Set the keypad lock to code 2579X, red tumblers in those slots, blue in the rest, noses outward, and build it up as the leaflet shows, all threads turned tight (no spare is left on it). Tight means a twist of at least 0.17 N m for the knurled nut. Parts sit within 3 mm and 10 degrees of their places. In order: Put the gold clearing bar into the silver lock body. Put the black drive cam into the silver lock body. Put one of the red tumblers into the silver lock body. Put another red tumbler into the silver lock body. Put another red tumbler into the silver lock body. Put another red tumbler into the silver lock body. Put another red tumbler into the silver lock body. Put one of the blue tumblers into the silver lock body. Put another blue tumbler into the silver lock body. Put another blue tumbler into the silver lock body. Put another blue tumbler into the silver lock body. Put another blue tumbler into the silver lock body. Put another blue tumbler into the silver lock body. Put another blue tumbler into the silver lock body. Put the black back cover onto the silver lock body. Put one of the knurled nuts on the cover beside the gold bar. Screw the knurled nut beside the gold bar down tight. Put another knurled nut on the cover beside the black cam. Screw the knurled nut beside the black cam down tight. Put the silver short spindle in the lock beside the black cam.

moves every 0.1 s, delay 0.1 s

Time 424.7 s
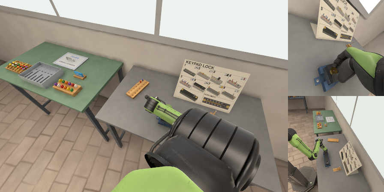C552 R535682351501600502594499533015t510531624i524563625m506559624r490543556e567627293 E454552

R499500502500500500500t501497500i500503500m500504500
Rt502497500i500504500m500505500
Rt504494500i500506500m500509500r500499504
Rt504495500i500504500r500499505
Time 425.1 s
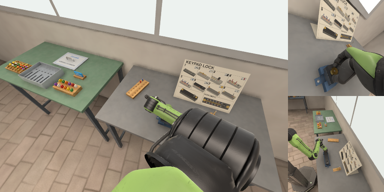C552 R535682351501600502594499533023t510527624i524566625m506564624r490543556e566627293 E454552

Rt503498501r500499505
Rr500499505
Rr500499505
Rm500499501
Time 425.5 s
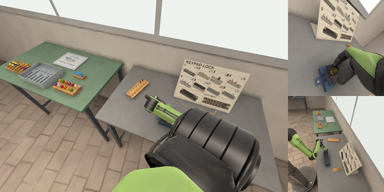C552 R535682351501600502594499533033t514523624i524570625m506571625r490541561e566627293 E454552

hold
hold
hold
R500497500
R500491500e501492500
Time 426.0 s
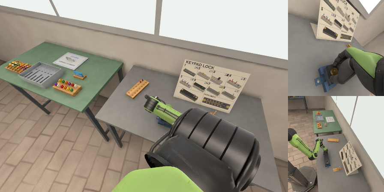C552 R535682351501600502594498533032t514523625i524570625m506570626r490540566e566627293 E454552

R500485500e500485500
R500484499e500483499
R500489499e500488499
hold
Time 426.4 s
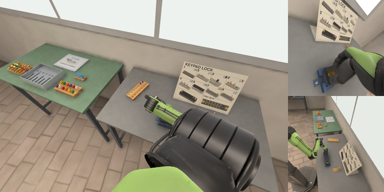C552 R535682351501600502594498533032t514523625i524570625m506570626r490540566e567626293 E454552

hold
hold
hold
R500499511501502499500t501498500i500502500m500502500
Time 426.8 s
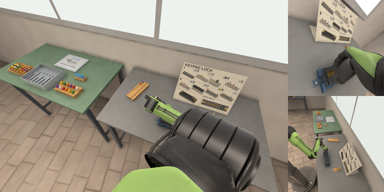C552 R535682351501600502594499533032t514523625i524570625m506570626r490540566e566627293 E454552

R501498523502504499500t501497500i500503500m500503500
R502498538503506498500
R504497548503508498500
R507495553503510499500
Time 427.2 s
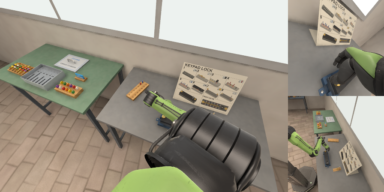C552 R536682363503600505596496527037t515521625i524573625m506573626r490540566e562626298 E454552

R510494552503511499500
R514494549503513500500
R517495545502514500500
R519498538501514501500
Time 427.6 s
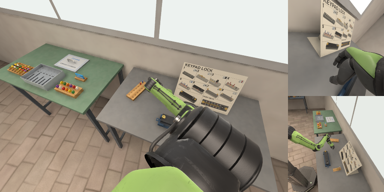C552 R541680384505600507599495509038t515521625i524573625m506573626r490540566e551622313 E454552

R520503530500514502500
R521509519500514502500
R521513509499514502500
R520519497497513502500
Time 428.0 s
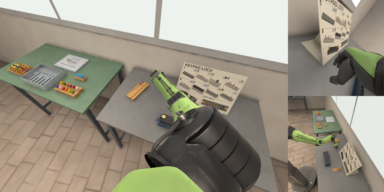C552 R549682395503600506599498489038t515521625i524573625m506573626r490540566e541614325 E454552

R518523489497512502500
R513523484497509501500
R509518485498507501500
R505510490
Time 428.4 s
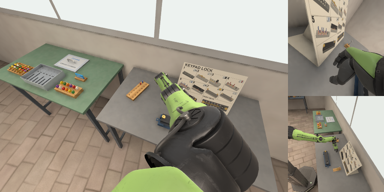C552 R555691391501600501596500473038t515521625i524573625m506573626r490540566e534608331 E454552

R502503496499501500500
hold
hold
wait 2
B504500495
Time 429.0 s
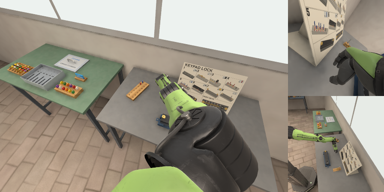C552 R556693390500600500596500471038t515521625i524573625m506573626r490540566e532607332 E454552

B514500482
B526499467
R499501502 B530499461
B523499471
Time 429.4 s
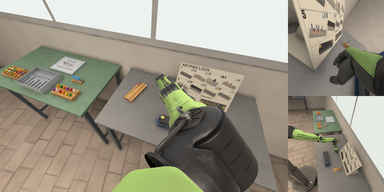C552 R556692390500600501596500471038t515520625i524573625m506573626r490540566e531607333 E454552

B509500486
R501498497 B495500485
R503497495 B485500470
B478501451
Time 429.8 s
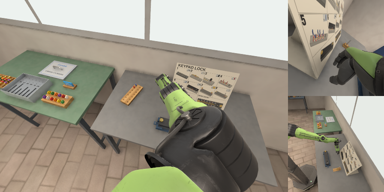C552 R557693389500600500596499471038t515520625i524573625m506573626r490540566e533607330 E454552

R504500499 B474501439
B473502434
B474502436
B477501444
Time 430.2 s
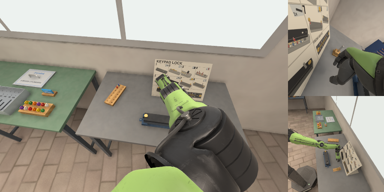C552 R556693389500600500596500471038t515520625i524573625m506573626r490540566e532607332 E454552

B482501460
B489500475
R496501502
R495501502
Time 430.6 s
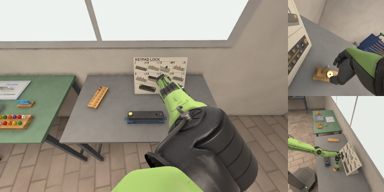C552 R556692390500600500596500471038t515520625i524573625m506573626r490540566e531607333 E454552

hold
hold
R502499499
hold
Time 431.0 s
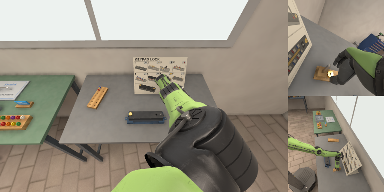C552 R556693389500600500596500471038t515520625i524573625m506573626r490540566e533607332 E454552

hold
hold
hold
hold
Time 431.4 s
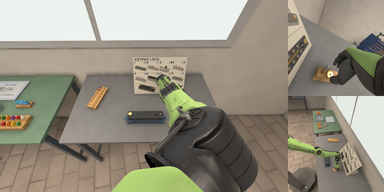C552 R556693390500600500596500471038t515520625i524573625m506573626r490540566e532607332 E454552

R499500499
hold
R498501499
hold
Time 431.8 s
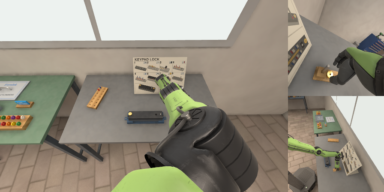C552 R556693390500600500596500471038t515520625i524573625m506573626r490540566e532607332 E454552

hold
hold
R500502500
R500508500e499507501
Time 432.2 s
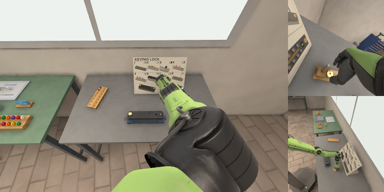C552 R556693389500600500596500471038t515520625i524573625m506573626r490540566e532608332 E454552

R500516500e499514501
R500520501e499519501
R500518501500500500500e500518501
R500510501e500510501
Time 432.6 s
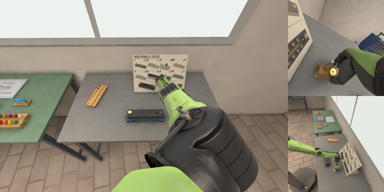C552 R556693389500600500596500471038t515520625i524573625m506573626r490540566e532606332 E454552

hold
hold
hold
hold
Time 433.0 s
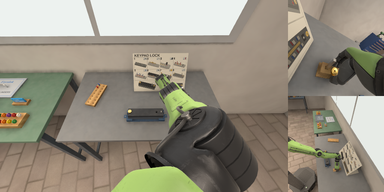C552 R556693390500600500596500471038t515520625i524573625m506573626r490540566e532607332 E454552

Rt500503500i500499500m500498500
Rt500507500i500495500m500494500
hold
Rt500506500i500495500m500494500
Rt500506500i500495500m500494500
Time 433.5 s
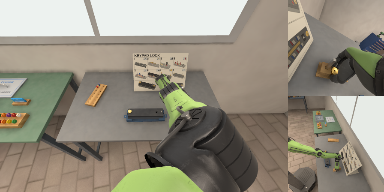C552 R556693389500600500596500471028t515526625i524569625m506568626r490540566e532607332 E454552

Rt500505500i500495500m500494500
Rt500506499i500495500m500494499
Rt500503499i500499500m500498499
Rt500510497i499497499m500496498r500500499
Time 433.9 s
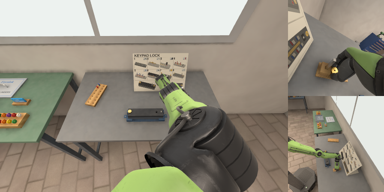C552 R556693389500600500596500471019t515530625i524564626m506563626r490540566e532607332 E454552

Rt501516495i499494498m500493497r500500497
Rt501519494i498491497m500491496
Rr500500497
Rm500490496r500500497
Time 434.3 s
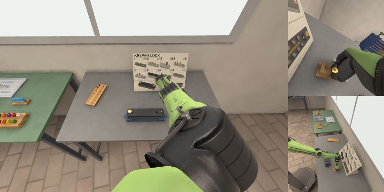C552 R556693389500600500596500471016t515532624i524564626m506562626r490540564e532607332 E454552

hold
Rm499491496r500500497
hold
R500497500t502518494r500501497
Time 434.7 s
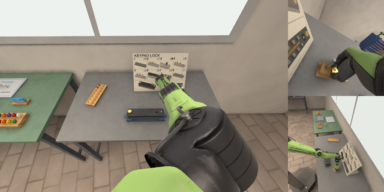C552 R556693389500600500596500471016t515532624i524564625m506562625r490540560e532607332 E454552

R500490500e500491500
R500481499e500481500
R500476499t501515496i499492498m501493498r500501499e500476500
R500477498t501512496i499494498m501494498e500477500
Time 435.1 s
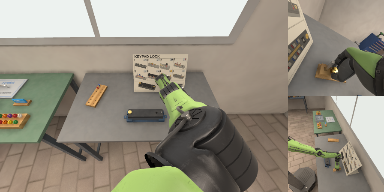C552 R556692390500600500596500471016t515532624i523564625m505562625r490541557e532606332 E454552

R500481499r499501499e499479500
R500489499e499487500
R499496500
hold
